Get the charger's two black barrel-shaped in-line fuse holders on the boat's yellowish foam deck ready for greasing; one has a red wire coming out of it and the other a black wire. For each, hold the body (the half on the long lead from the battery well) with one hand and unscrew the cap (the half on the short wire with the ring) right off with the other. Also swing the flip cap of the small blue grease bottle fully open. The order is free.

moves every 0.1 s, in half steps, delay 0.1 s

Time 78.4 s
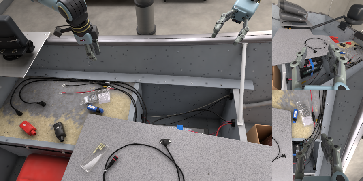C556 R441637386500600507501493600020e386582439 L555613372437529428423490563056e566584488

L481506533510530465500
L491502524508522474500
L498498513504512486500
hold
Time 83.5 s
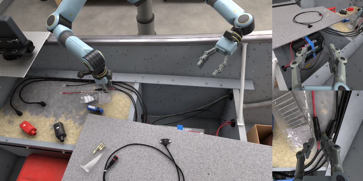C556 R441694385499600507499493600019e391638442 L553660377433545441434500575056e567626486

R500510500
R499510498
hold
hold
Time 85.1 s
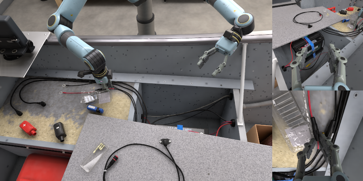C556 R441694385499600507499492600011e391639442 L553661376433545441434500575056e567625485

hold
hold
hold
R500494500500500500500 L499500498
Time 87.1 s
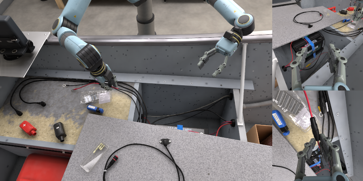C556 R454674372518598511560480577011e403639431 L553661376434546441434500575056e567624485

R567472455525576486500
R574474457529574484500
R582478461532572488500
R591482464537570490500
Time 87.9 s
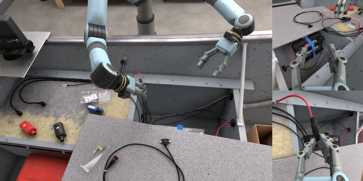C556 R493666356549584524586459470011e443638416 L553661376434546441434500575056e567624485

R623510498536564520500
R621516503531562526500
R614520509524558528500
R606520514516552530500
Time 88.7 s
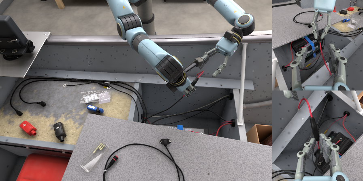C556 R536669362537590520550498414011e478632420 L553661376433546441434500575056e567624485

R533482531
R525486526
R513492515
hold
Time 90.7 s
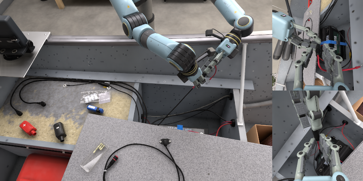C556 R544666367539590521550498414011e483633422 L552662375433545441513585550028e568618483

hold
L501498502
hold
hold
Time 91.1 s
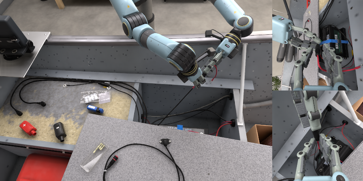C556 R544666367539590521550498414011e483633422 L552662375433545441514586549028e568619483

L499498503500500500472
hold
hold
hold
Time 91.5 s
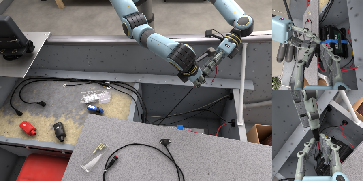C556 R544666367539590521550498414011e483633422 L552662375433545441514586550015e568619484

hold
hold
hold
hold
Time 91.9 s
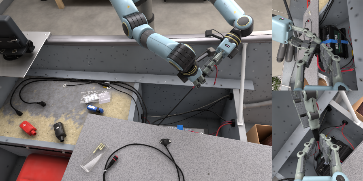C556 R544666367539590520550498414011e482633422 L552662375433545441514586550014e568619484

L501498502
hold
hold
L501496504
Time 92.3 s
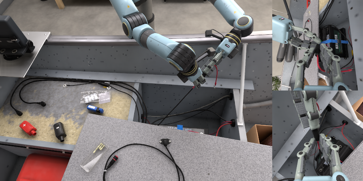C556 R544666367539590520550498414011e482633422 L552662375433545441514586550014e568619484

hold
hold
hold
R501498502500500500510
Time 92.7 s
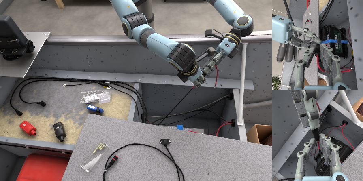C556 R544666367539590521550498414011e483633422 L552661375433545441514586550014e567622484

R501498502500500500508
hold
hold
hold
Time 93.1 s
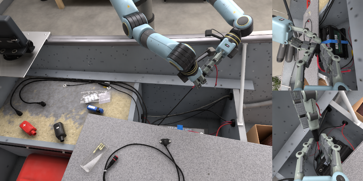C556 R544666367539590521550498414019e483633422 L552661375433545441514586550014e567622484

R501502504
R504506505
hold
hold
hold
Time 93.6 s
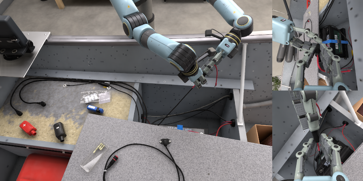C556 R545666367539590521550498414019e483633423 L552661375433545441514586550014e567622484

hold
hold
R501498502
hold
hold
R499498503500500500481
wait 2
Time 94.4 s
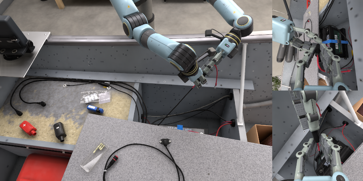C556 R545666367539590521550498414011e483634423 L552661375433545441514586549014e567622484

R501498502 L503498501
hold
hold
hold
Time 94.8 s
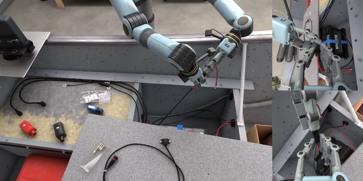C556 R545666367539590521550498414010e483634423 L552661375433545441514586550014e567621484

hold
L503498501530480526500
L503498501559460552500e502494499
L503498501571452563500
L501500504572450565500e503504501
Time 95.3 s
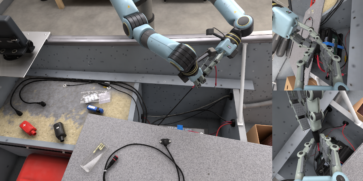C556 R545667368539590521550498414009e483634423 L552661375433545441484568571014e568619483

L501498504573450564500e499508503
L501500504573450564500
L499500504572450567500e502504499
L500500506572450567500e503508501
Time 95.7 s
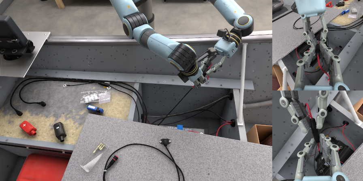C556 R545667368539590521550498414009e483634423 L552661375433546441436506577014e568620484

L500500506572452565500e501504502
L500500506572452565500e502502499
L499500504574452566500e498498501
L497500505574452566500
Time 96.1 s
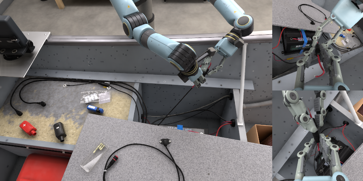C556 R545666368539590521551498414009e483634423 L552661375434545440428440535014e568620484

L497498505572452567500e500502500
L497496505572452565500
L497498505572452565500e499506503
L497498505572452567500
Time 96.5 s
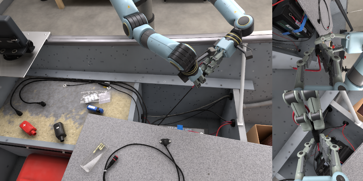C556 R545666368539590521551498414009e483634422 L553661375434546441464411472014e568620484

L497498505572452567500e497504503
L497496505567454563500
L497498505542472539500
L497496505516490516500
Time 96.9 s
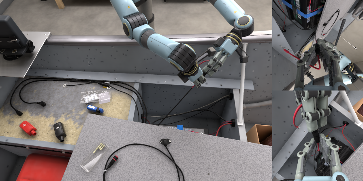C556 R545666367539590521551498414009e483634422 L553661375434546441518433428014e567622484

hold
hold
hold
L501498502500500500500
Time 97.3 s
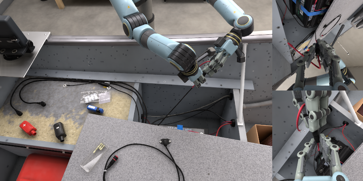C556 R545666367539590521551498414009e483634422 L553661375434546441522436426014e567623484

hold
hold
hold
hold
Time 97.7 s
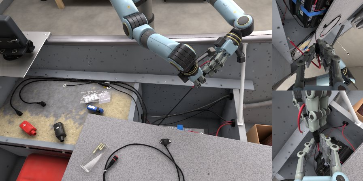C556 R545666367539590521551498414009e483634422 L553661375434546441522436426014e567622484

hold
hold
hold
L501498502500500500512
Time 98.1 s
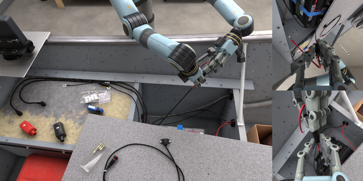C556 R545666367539590521551498414009e483634422 L553661375434546441522436426014e567622484

hold
hold
hold
hold
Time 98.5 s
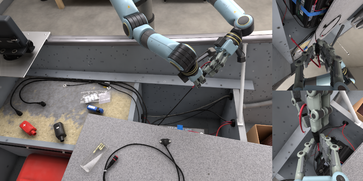C556 R545666367539590521550498414009e483634423 L553661375434546441522436426026e567622484

L497498503480516483500
L497498503453536458500
L499496503435546441500
L499498503431548436500
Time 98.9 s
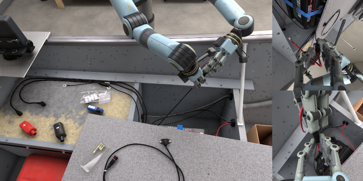C556 R545666367539590521550498414009e483634423 L552661375433545441496419442026e568620484

L499500503429548437500
L499498503429550437500
L501498502428550435500
L501498502428548435500
